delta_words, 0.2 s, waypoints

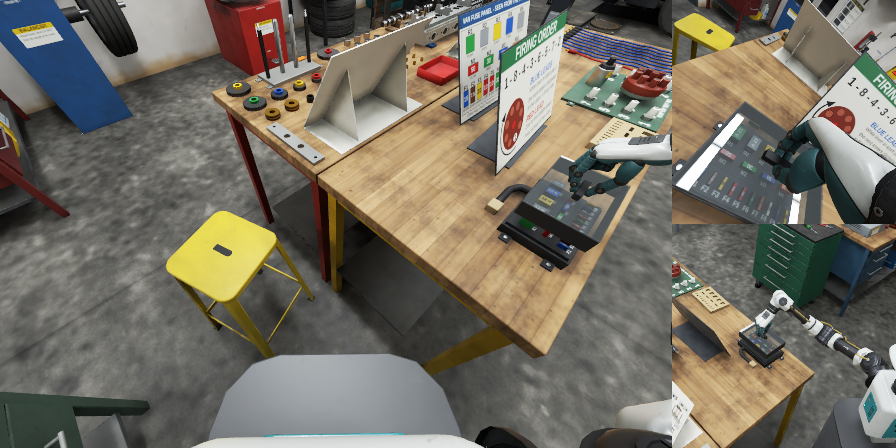R 528 407 390, -1 100 0, -68 0 73, 9, tips 16 34 124, 24 57 125, 7 57 125, -10 43 56, -22 42 51. Base. Camera 531, 0 81 59, 100 0 0

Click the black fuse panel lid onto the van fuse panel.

R left 1 down 16 near 3 tipleft 1 close 9t503521492i498489496m498491496r500499500l500500500 B500500500
